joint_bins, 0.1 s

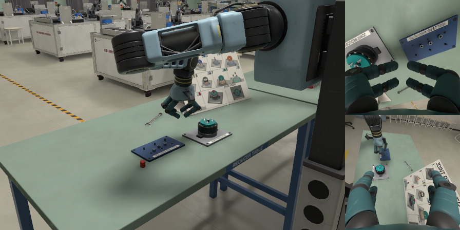R joints 1 65 17 125 -69 74 -141, 418 -216 345, 30 76 -57, 95 -22 21, 112, tips 19 -66 131, 19 66 131, -19 66 131, -19 -66 131. L joints 75 53 -99 127 62 -74 -36, 382 148 103, 15 -4 -99, 41 91 2, 14, tips 19 15 108, 19 -15 107, -19 -14 107, -19 15 107. Torso joints 773. Base. Camera -345 885 525, 67 -64 -37, -70 -72 -1

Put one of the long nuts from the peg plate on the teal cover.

128 128 128 128 128 128 128 255 128 128 128 128 128 128 128 128 128 128 128 128 129 129 126 124 133 129 98 40 128 128 128 128 128 128 128 128 128 128 128 128 128 128 128 128
